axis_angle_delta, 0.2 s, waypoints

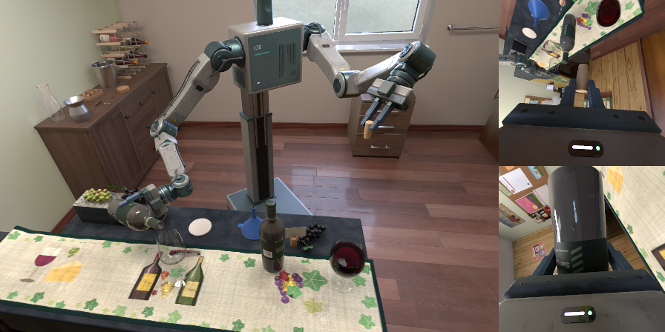R 453 -771 210, 16 -98 -11, 26 15 -95, 83. L 789 -70 513, 9 -70 -71, 99 13 0, 21. Camera 1319 -658 923, -75 31 -59, 42 90 -7

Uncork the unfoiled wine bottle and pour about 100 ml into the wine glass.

right position: -0.2 0.0 1.2; rotation: -0.67 0.74 0.01 2.8; gripper: 7.3
left position: -0.1 0.2 0.1; rotation: -0.94 -0.34 0.00 0.1; gripper: 0.0
